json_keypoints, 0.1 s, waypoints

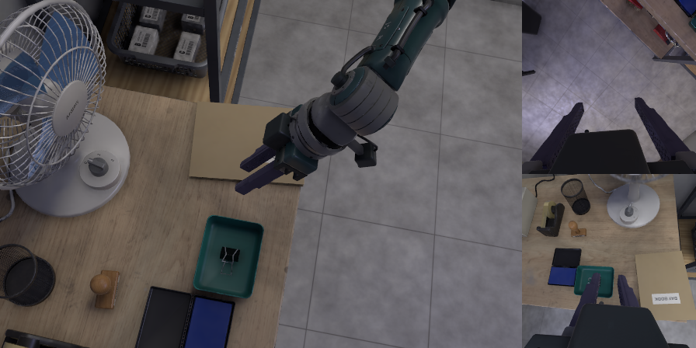R 414 -180 217, 46 -25 -85, -70 -69 -17, 27. L 305 298 378, 0 0 -100, 0 -100 0, 80. Camera 582 27 897, -25 -27 -93, -82 57 6
{"right": {"points": [359.1, -150.1, 319.3, 430.3, -164.0, 221.0, 397.6, -196.4, 213.0]}, "left": {"points": [305.3, 298.0, 498.1, 305.3, 248.0, 378.1, 305.2, 348.0, 378.1]}}

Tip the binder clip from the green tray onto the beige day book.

{"right": {"points": [359.6, -150.2, 318.5, 430.9, -164.2, 220.1, 398.2, -196.5, 212.1]}}
